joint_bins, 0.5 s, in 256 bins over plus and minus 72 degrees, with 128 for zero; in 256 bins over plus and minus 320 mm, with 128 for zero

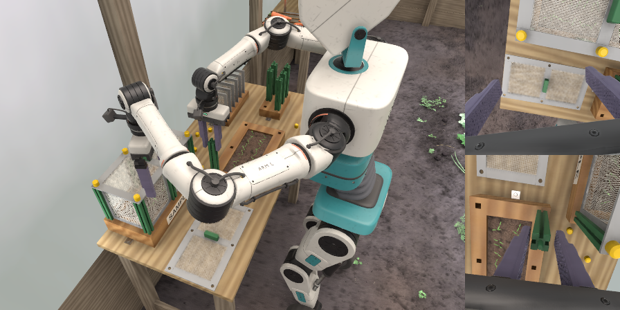R joints 101 -14 -104 63 -72 81 -21, 440 135 201, 0 0 -100, 100 9 0, 38. L joints 109 67 -93 94 -81 104 -127, 450 400 307, 0 0 -100, 42 -91 0, 128. Torso joints 382. Base. Camera -82 867 1025, 37 -61 -70, -87 -48 -4

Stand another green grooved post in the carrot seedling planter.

142 162 133 166 133 133 132 75 128 128 128 128 128 128 128 255 128 128 128 128
